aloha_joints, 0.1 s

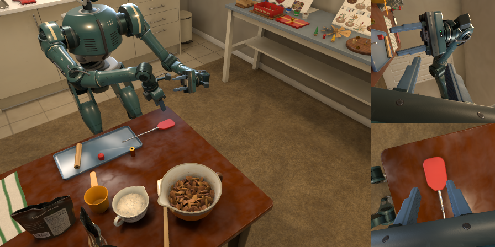R joints 77 0 -64 54 -104 89 -41, 566 55 133, 0 30 -95, 100 -1 -1, 43. L joints 27 25 -6 74 -51 81 -12, 525 171 183, 14 -96 26, -37 19 91, 40. Torso joints 323. Base. Camera 1492 -476 922, -62 45 -65, 60 80 -1
[0.477, 0.428, -0.113, 1.285, -0.893, 1.409, -0.211, 0.36, 1.345, 0.006, -1.120, 0.938, -1.821, 1.557, -0.710, 0.39, 0.323, 0.000, 0.000, 0.000]

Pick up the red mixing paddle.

[0.469, 0.431, -0.110, 1.294, -0.895, 1.400, -0.205, 0.36, 1.344, 0.006, -1.118, 0.939, -1.820, 1.557, -0.711, 0.39, 0.323, 0.000, 0.000, 0.000]
